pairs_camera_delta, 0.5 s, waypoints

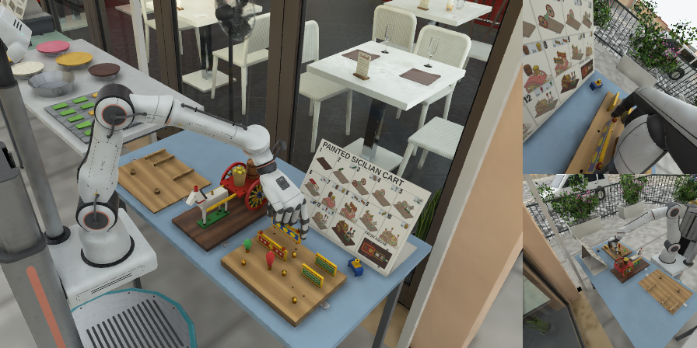R 82 160 1416, -4 81 59, 70 44 -56, 85, tips 21 -6 177, 21 138 178, 9 63 90, -14 59 80, -31 59 73. Base. Camera 1048, 3 -81 -59

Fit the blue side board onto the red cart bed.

position x=+2 y=-50 z=-36 rotation rx=+0.1 ry=-4.2 rz=-3.0 grip=-15 thumb thumb_x=+0 thumb_y=+17 thumb_z=+2 index index_x=+0 index_y=-16 index_z=+2 middle middle_x=+0 middle_y=+1 middle_z=-1 ring ring_x=-1 ring_y=+2 ring_z=-1 little little_x=+0 little_y=+0 little_z=-1
